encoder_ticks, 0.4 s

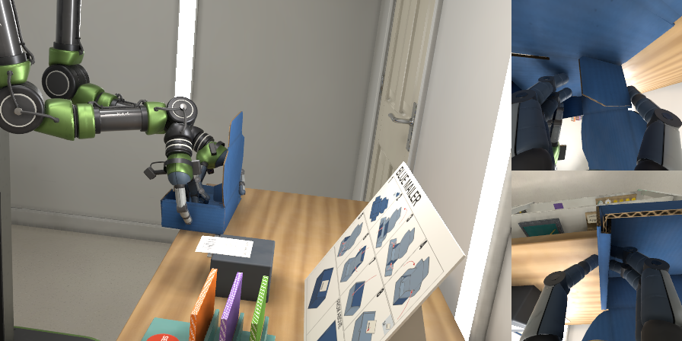R joints -27 3 91 -42 -101 -64, 488 -110 33, 22 -1 -98, -1 100 -1, 10, tips 0 -3 143, 12 25 145, -12 23 145. L joints -4 -10 91 36 -17 -171, 537 88 36, 40 -60 -69, 91 34 23, 79, tips 0 50 145, 12 -48 146, -12 -44 146. Torso joints 697. Base. Camera 722 -1307 503, -7 96 -27, 99 10 9
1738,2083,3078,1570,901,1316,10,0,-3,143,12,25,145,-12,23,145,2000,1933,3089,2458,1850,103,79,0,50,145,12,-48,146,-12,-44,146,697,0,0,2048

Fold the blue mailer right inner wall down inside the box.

1794,2056,3135,1667,957,1266,0,0,15,133,12,15,143,-12,9,141,1992,1932,3080,2467,1868,84,77,0,48,146,12,-48,147,-12,-44,146,697,0,0,2048
